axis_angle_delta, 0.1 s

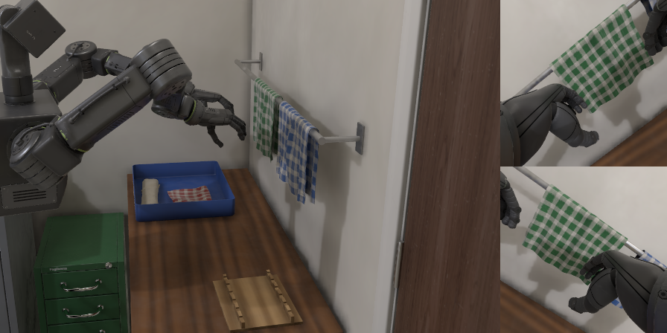R 554 -37 329, 45 8 -89, 88 -21 42, 43, tips 12 11 104, 18 67 105, 4 68 105, -11 68 102, -23 70 92. L 595 134 328, 38 -21 -90, -87 24 -42, 43, tips 12 -11 104, 18 -67 105, 3 -67 105, -11 -68 102, -23 -70 92. Base. Camera -13 -1437 781, 38 86 -33, 92 -40 2

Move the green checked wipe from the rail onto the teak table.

right position: 0.6 -2.2 2.1; rotation: -0.32 -0.92 0.23 4.3; gripper: 4.4; thumb: 0.0 0.1 0.0; index: 0.0 0.0 0.0; middle: 0.0 -0.1 0.0; ring: 0.0 0.0 0.0
left position: 0.3 -1.7 2.2; rotation: -0.37 -0.79 0.49 5.1; gripper: 4.4; thumb: 0.0 0.0 0.0; index: 0.0 0.1 0.0; middle: 0.0 0.0 0.0; ring: 0.0 0.0 0.0; little: 0.0 0.0 0.0
base: 0.0 0.0 0.0
